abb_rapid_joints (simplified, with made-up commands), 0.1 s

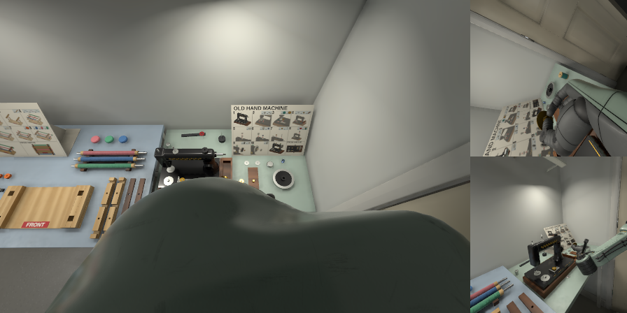R joints -32 -5 71 -71 -107 -129, 400 -92 144, 68 -73 9, -65 -65 -40, 0, tips 23 41 129, 24 68 131, 8 54 76, -13 52 68. Torso joints 821. Base. Camera 90 -23 982, 43 -17 -88, -36 -93 0
MoveAbsJ [-32.4,-5.1,71.3,-70.8,-107.0,-128.7], v10, fine, tool0;
g_MoveTo 0.5;
Set_thumb [22.5,41.4,129.2];
Set_index [24.4,67.9,130.8];
Set_middle [8.4,54.0,75.9];
Set_ring [-13.4,51.7,67.8];
Set_torso [820.7];
Set_base [0.0,0.0,0.0];

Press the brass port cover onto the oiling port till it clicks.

MoveAbsJ [-36.8,-3.6,63.2,-77.0,-107.7,-136.3], v400, fine, tool0;
g_MoveTo 0.0;
Set_thumb [23.3,48.8,125.2];
Set_index [25.6,60.8,126.6];
Set_middle [8.4,53.5,76.2];
Set_ring [-13.4,51.0,68.1];
Set_base [0.1,0.0,0.0];
